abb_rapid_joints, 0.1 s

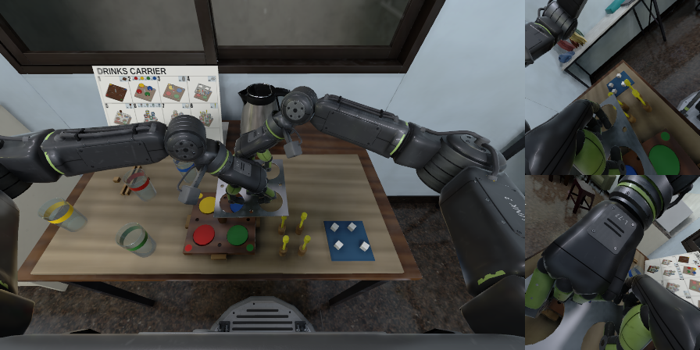R joints 77 25 -79 92 94 -62 -27, 456 30 147, 0 0 -100, 1 100 0, 18, tips 17 24 107, 17 69 108, 6 45 63, -10 43 57, -22 41 51. L joints 83 41 -90 119 92 -52 -16, 360 27 145, 1 0 -100, 0 100 0, 18, tips 17 -24 107, 17 -69 108, 6 -44 63, -10 -43 57, -22 -41 51. Torso joints 383. Base. Head 0 52. Camera 99 0 586, 62 0 -78, 0 -100 0
T_ROB_R: MoveAbsJ [76.6,24.5,-78.6,91.8,94.3,-62.2,-27.5], vmax, fine, tool0;
T_ROB_R: g_MoveTo 18.0;
T_ROB_R: Set_thumb [16.6,24.0,106.9];
T_ROB_R: Set_index [16.9,69.4,107.7];
T_ROB_R: Set_middle [6.0,44.8,63.3];
T_ROB_R: Set_ring [-10.0,42.8,56.6];
T_ROB_R: Set_little [-22.0,41.5,51.5];
T_ROB_L: MoveAbsJ [83.2,41.4,-90.2,118.9,92.3,-52.1,-15.8], vmax, fine, tool0;
T_ROB_L: g_MoveTo 17.8;
T_ROB_L: Set_thumb [17.1,-24.1,106.7];
T_ROB_L: Set_index [16.9,-69.4,107.8];
T_ROB_L: Set_middle [6.2,-44.4,62.9];
T_ROB_L: Set_ring [-9.7,-43.0,56.6];
T_ROB_L: Set_little [-22.1,-41.2,50.9];
Set_torso [383.5];
Set_base [0.0,0.0,0.0];
Set_head [0.0,51.6];

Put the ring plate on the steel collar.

T_ROB_R: MoveAbsJ [76.7,24.5,-78.6,91.8,94.2,-62.2,-27.3], vmax, fine, tool0;
T_ROB_R: g_MoveTo 2.8;
T_ROB_R: Set_thumb [17.7,33.0,103.8];
T_ROB_R: Set_index [18.0,61.5,104.6];
T_ROB_R: Set_middle [6.0,44.5,63.9];
T_ROB_R: Set_ring [-10.1,42.6,57.1];
T_ROB_R: Set_little [-21.6,41.5,51.5];
T_ROB_L: MoveAbsJ [83.3,41.4,-90.2,119.0,92.4,-52.2,-15.8], vmax, fine, tool0;
T_ROB_L: g_MoveTo 2.8;
T_ROB_L: Set_thumb [17.6,-33.2,103.5];
T_ROB_L: Set_index [18.1,-61.6,104.6];
T_ROB_L: Set_middle [6.2,-44.5,62.8];
T_ROB_L: Set_ring [-10.0,-42.8,57.1];
T_ROB_L: Set_little [-21.9,-41.4,51.4];
Set_base [-0.6,2.1,0.0];
